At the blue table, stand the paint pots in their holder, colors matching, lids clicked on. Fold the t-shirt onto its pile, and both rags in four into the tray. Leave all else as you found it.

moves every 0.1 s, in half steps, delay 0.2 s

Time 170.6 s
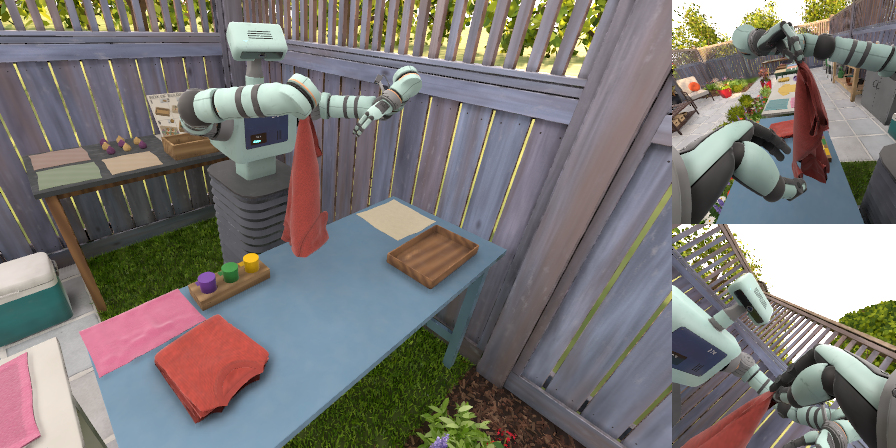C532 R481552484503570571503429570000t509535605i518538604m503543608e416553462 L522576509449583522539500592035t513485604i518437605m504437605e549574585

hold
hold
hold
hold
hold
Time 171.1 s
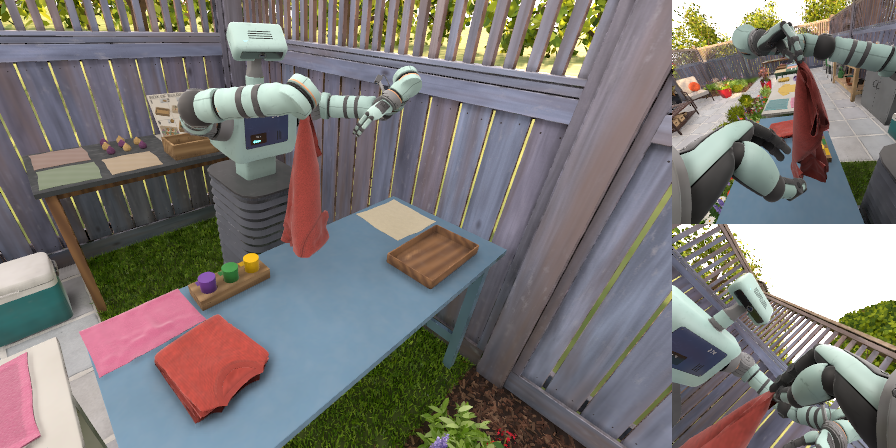C532 R481552484503570571503429570000t509535604i518538604m502543608e416553462 L522576509449583522539500592035t513485604i518437605m504437605e549574585

hold
hold
hold
hold
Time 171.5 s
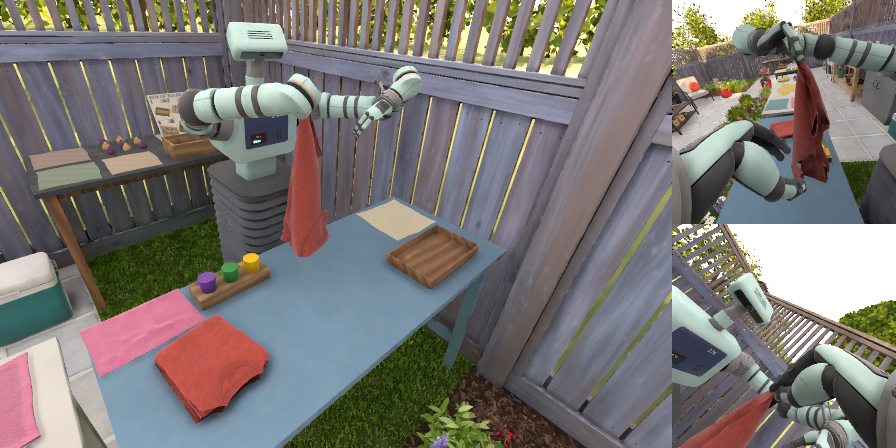C532 R481552484503570571503429570000t509536604i518537604m503543608e416553462 L522576509449583522539500592035t513485604i518437605m504437605e549574585

hold
Rt507527486
hold
hold
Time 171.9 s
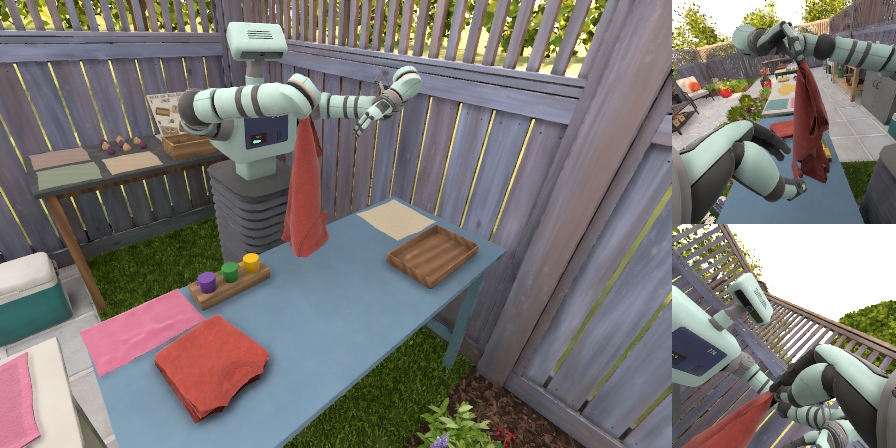C532 R481552484503570571503429570000t509536604i518537604m502543608e416553462 L522576509449583522539500592035t513485604i518437605m504437605e549574585

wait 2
L496500501501498504500t500494500i500505500m500505500
L493502497502496510500
L489506494503490518500i500505500m500505500
L486510490504486524500t500495499m500501499
L484512489504484526500t500499500m500501500
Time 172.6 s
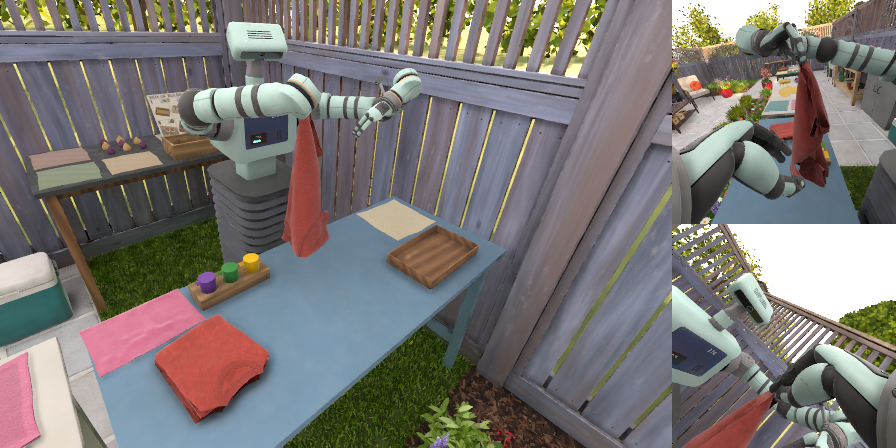C532 R481552484503570571503429570000t509536604i518537604m502543608e416553462 L521577508444580521537501593027t513480604i518441605m504441605e549575585

L484514489505482528500t500496499i500503499m500501500
L484514489507482527500t500501501i500501500e498550500
L484514489507484527500i500499500e495554495
L482514489505484530500e495552505
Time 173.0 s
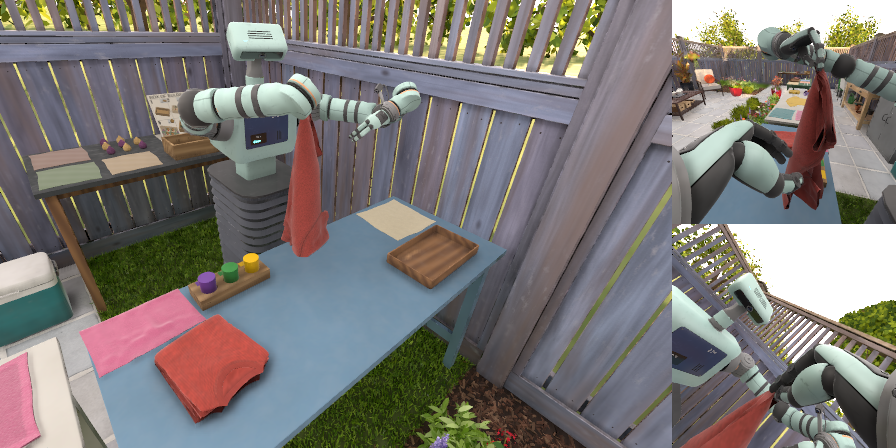C532 R481552484503570571503429570000t509536604i518537604m502543608e416553462 L518580505427566516525504597021t513477604i518444605m504442605e550582587

L482512489505482530500t500501500i500499500e495544509
L482514489505482528500
L482514491505482528500
L482512491505482528500
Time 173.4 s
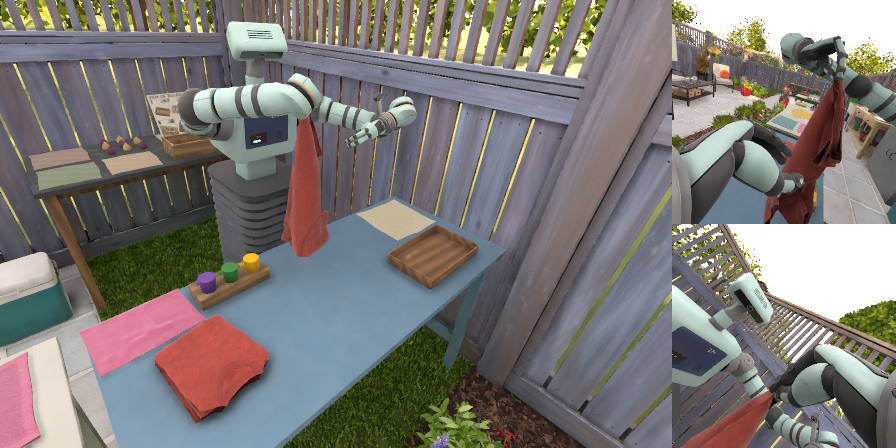C532 R481552483503570571503429570000t509536604i518537604m502543608e416553462 L514582502413548508511503599024t513479605i518442605m504443605e549593588

L480512491505484528500
L477512494504488522500
L473510494502492514500
L471508497
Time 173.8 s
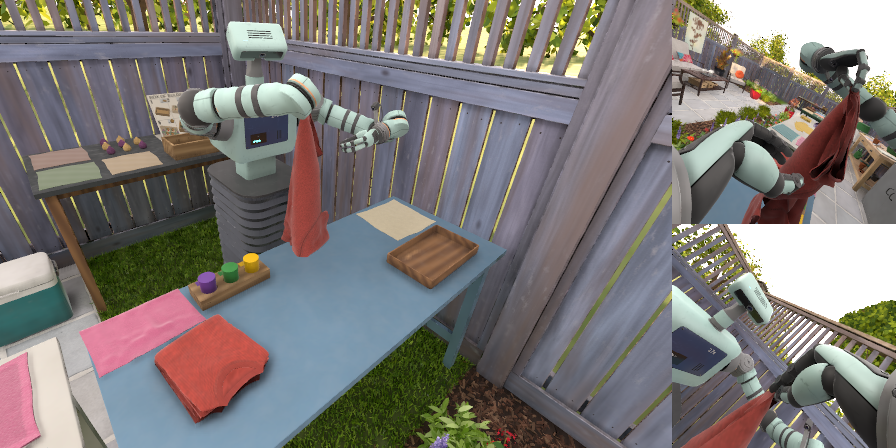C532 R481552484503570571503429570000t509536604i518537604m502543608e416553462 L510585500404529498498500600024t513479605i518442605m504443605e548601591

L469506497
L469506499
L472504501
L478502502
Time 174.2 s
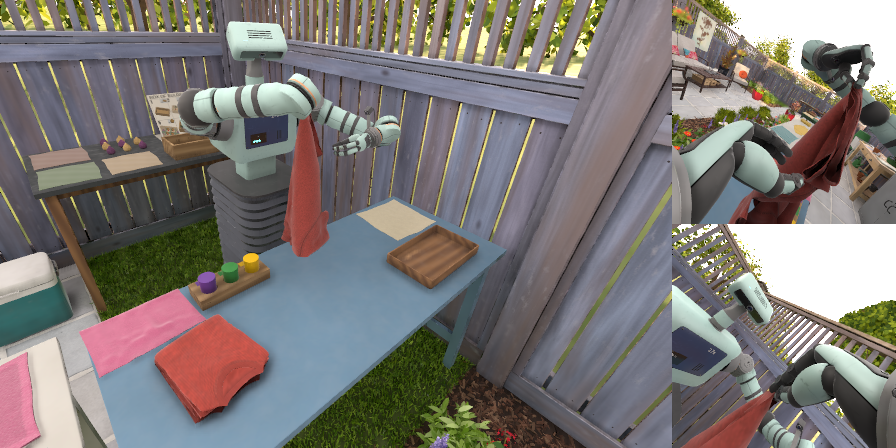C532 R481552484503570571503429570000t509536604i518537604m502543608e416553462 L504587498403526496496499600024t513479605i518442605m504443605e547605592

L484500501
L492498501
hold
hold
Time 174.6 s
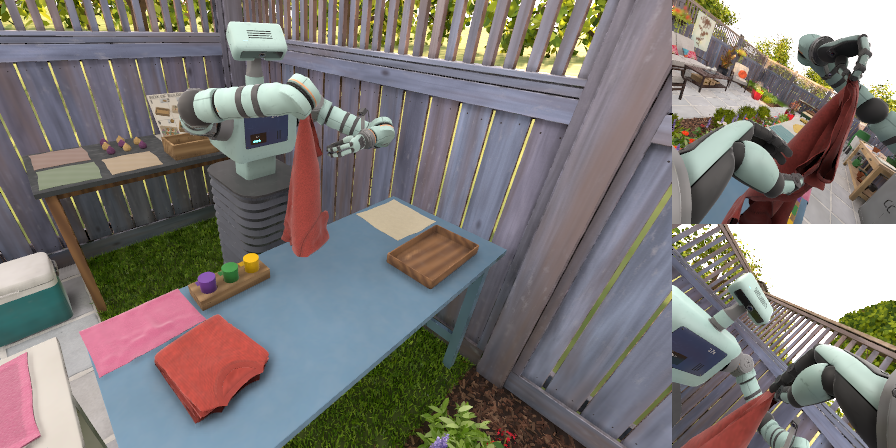C532 R481552484503570571503429570000t509536604i518537604m502543608e416553462 L500588498403526496496499600024t513479605i518442605m504443605e547606592

L494498501
L490500502
L482502501
L476502502502498500500
L474502500
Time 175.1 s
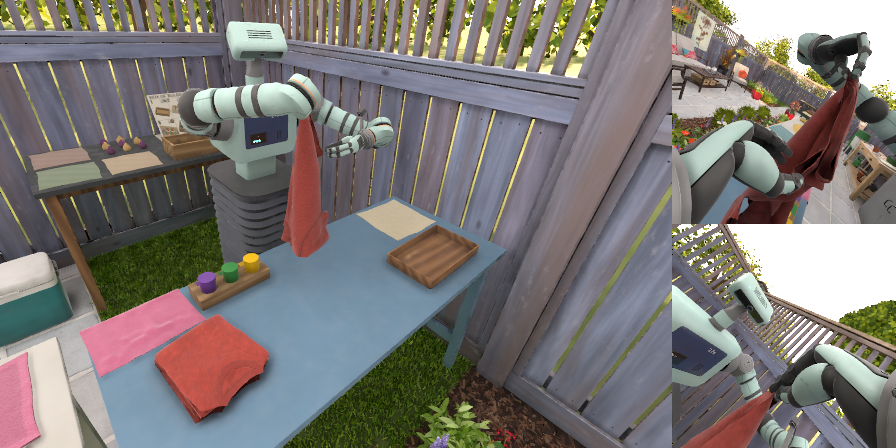C532 R481552484503570571503429570000t509536604i518537604m502543608e416553462 L498589498403526496496499600024t513479605i518442605m504443605e547606591

L474502500
L472502501
L474502500
L480502501
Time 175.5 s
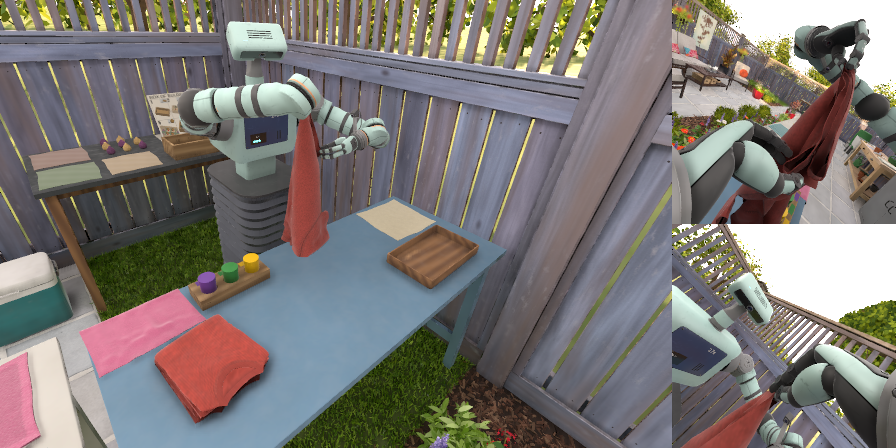C532 R481552484503570571503429570000t509536604i518537604m502543608e416553462 L493590498403526495495498600024t513479605i518442605m504443605e546606591

L488500500
hold
L496498503
hold
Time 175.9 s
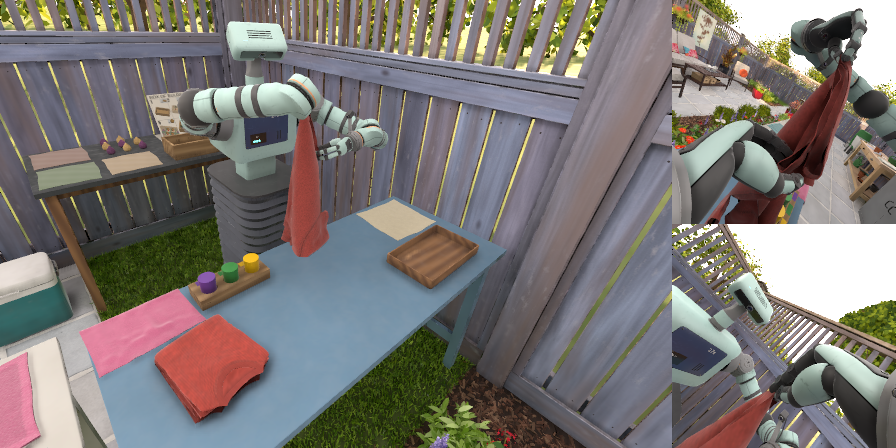C532 R481552484503570571503429570000t509536604i518537604m502543608e416553462 L490591498403526495495498600024t513479605i518442605m504443605e546607590

hold
hold
hold
Lt500495500i500504500m500504500
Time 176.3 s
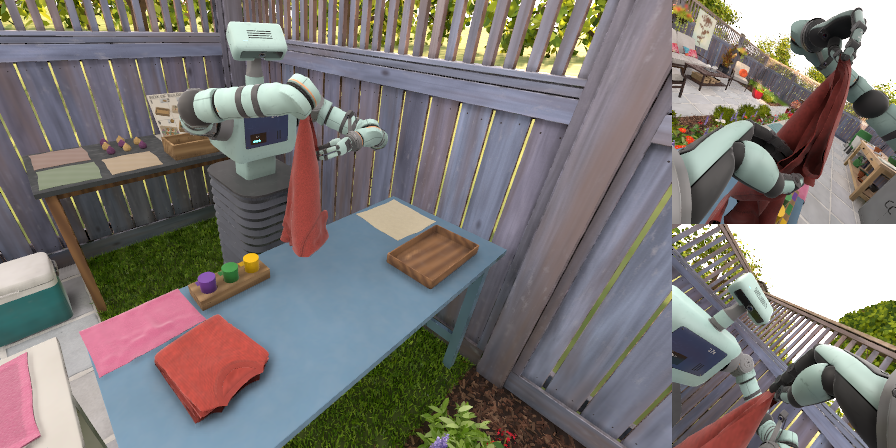C532 R481552484503570571503429570000t509536604i518537604m502543608e416553462 L490591498403526495495498600024t513479605i518442605m504443605e546607590

hold
Lt500495500i500504500m500504500
Lt500495500i500504500m500504500
Lt500495500i500504500m500504500
Lt500495500i500504500m500504500
Lt500495500i500505500m500505500
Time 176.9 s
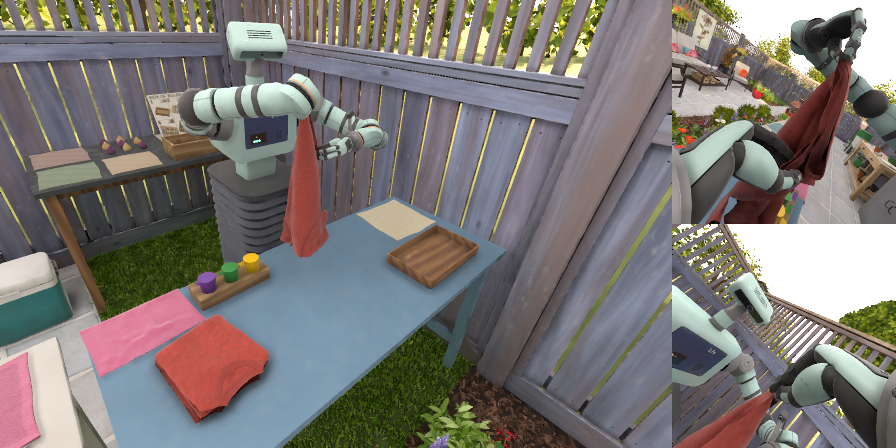C532 R481552484503570571503429570000t509536604i518537604m502543608e416553462 L490591498403526495495498600014t513474605i518447605m504447605e546607590

Lt500495500i500505500m500505500
Lt500495500i500505500m500505500
Lt500495500i500505500m500505500
Lt500494500i500506500m500505500
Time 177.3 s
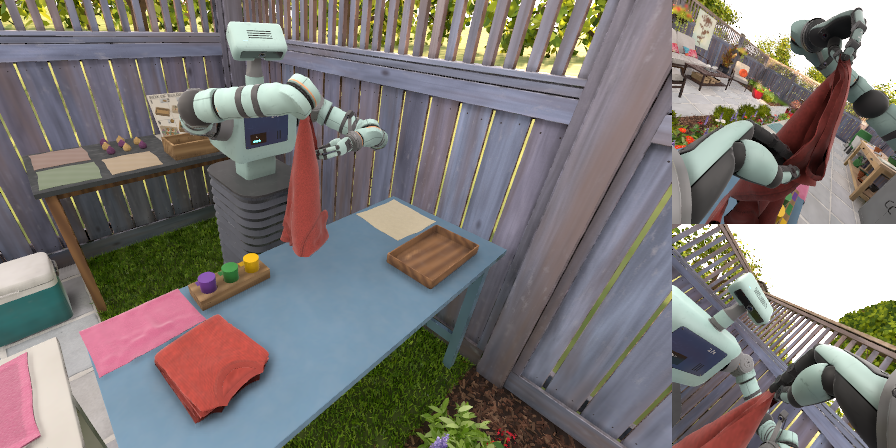C532 R481552484503570571503429570000t509536604i518537604m502543608e416553462 L490591498403526495495498600003t513468605i518452605m504453605e546607590

Lt500492499i500506499m500506500
Lt500494499i500507498m500506499
Lt500488497i499508498m500505498
Lt502477492i498515494m501508495
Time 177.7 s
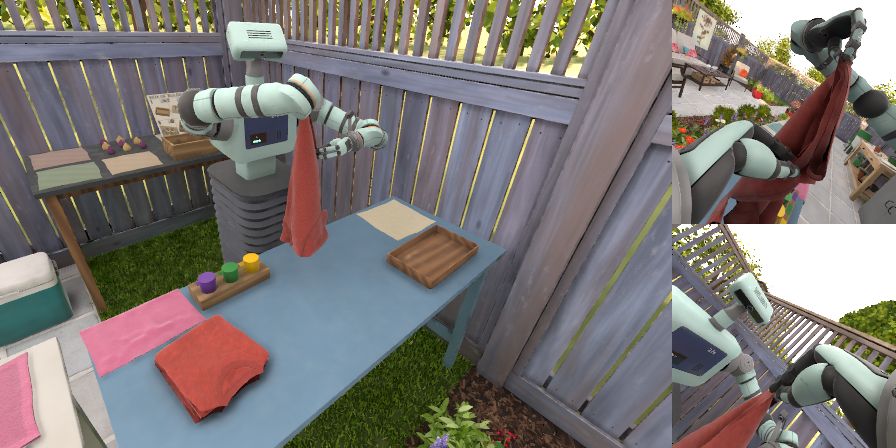C532 R481552484503570571503429570000t509536604i518537604m502543608e416553462 L490591498403526496495498600000t513467606i518455606m503456607e546607590

Lt503467485i497521490m501512493
Lt504464483i497522489m501513493
hold
hold
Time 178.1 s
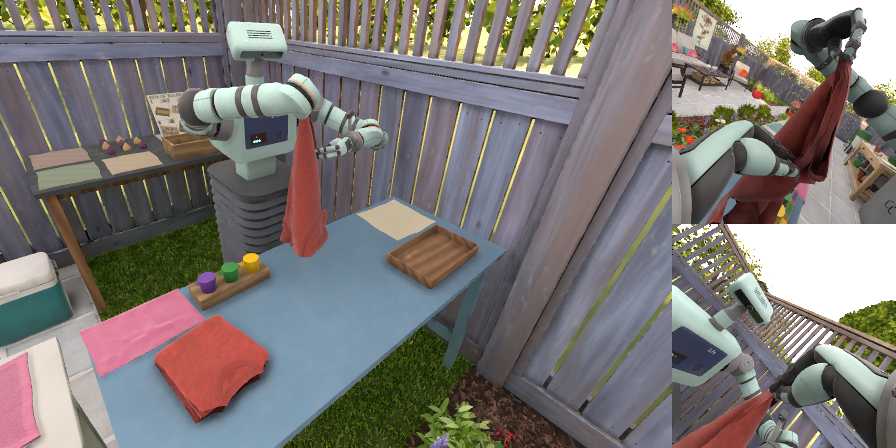C532 R481552484503570571503429570000t509536604i518537604m502543608e416553462 L490591498403526495495498600000t513467606i518457606m504457607e546607590

hold
L502492502500498498500
L509488503501494494500
L517480503502488489500
L525474502502484488500
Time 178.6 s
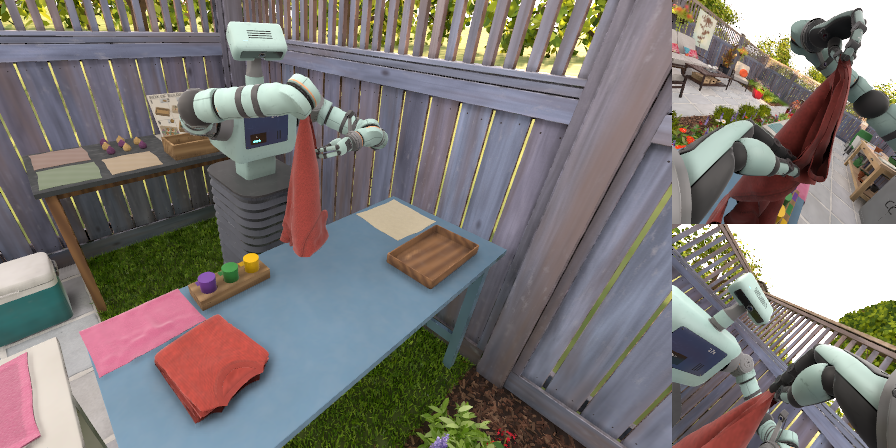C532 R481552484503570571503429570000t509536604i518537604m502543608e416553462 L490591498404526495494499600000t513466606i518456606m504458607e546606590

L531472501502482486500
L531470501501482484500
L531468501501480484500
L529470501502480486500
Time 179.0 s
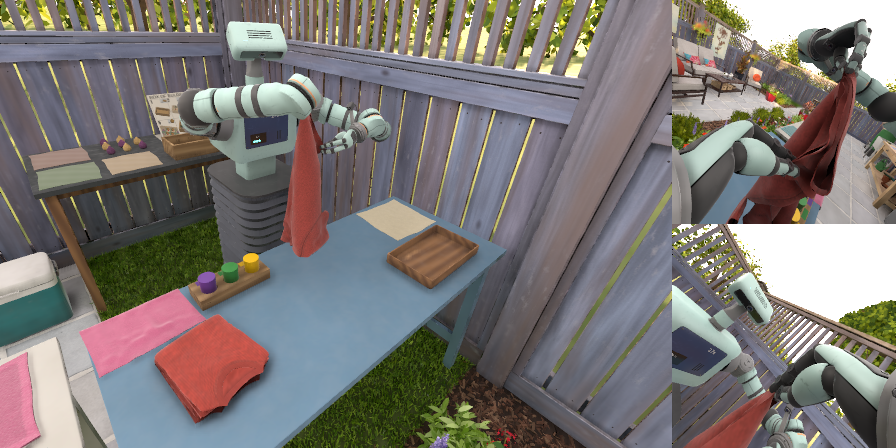C532 R481552484503570571503429570000t509536604i518537604m502543608e416553462 L495586497408535485483498599000t513466606i518456606m504458607e550598594

L527472502502482486500
L527474502502484486500
L520480501502488489500
L510486500501492494500
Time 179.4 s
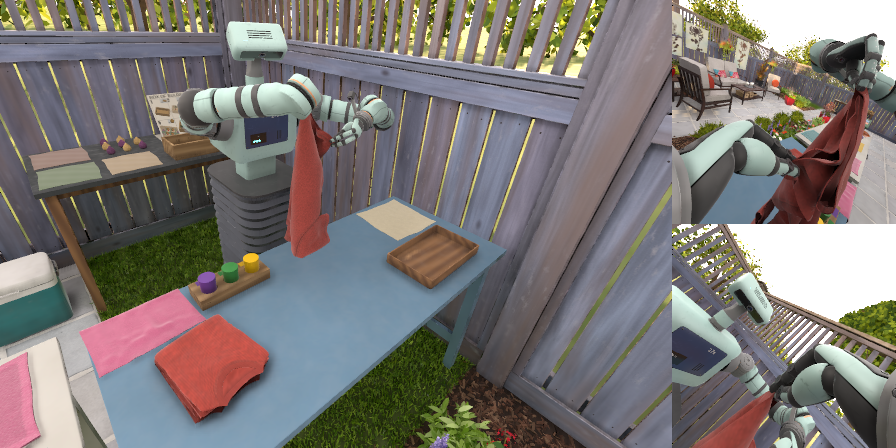C532 R481552484503570571503429570000t509536604i518537604m502543608e416553462 L503581497415546473469500595000t513466606i518456606m504458607e552587598

L504490501499494496500
hold
hold
hold
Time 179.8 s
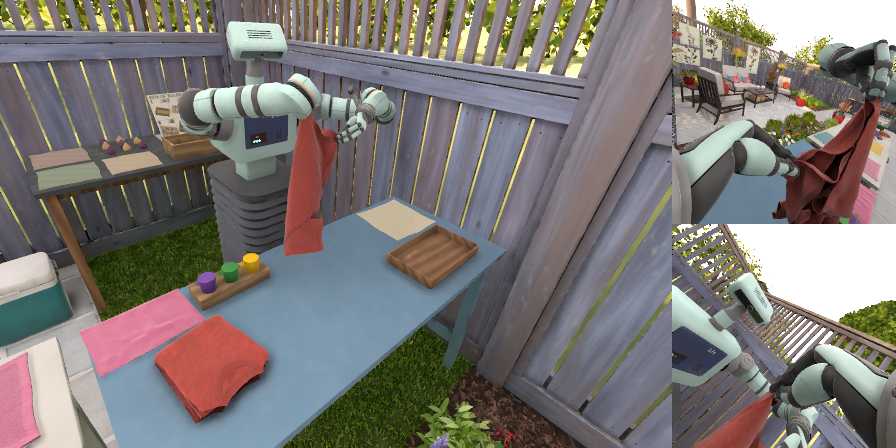C532 R481552484503570571503429570000t509536604i518537604m502543608e416553462 L506578496420551467462501593000t513466606i518456606m504458607e552582599

hold
L496498501
hold
L496496501
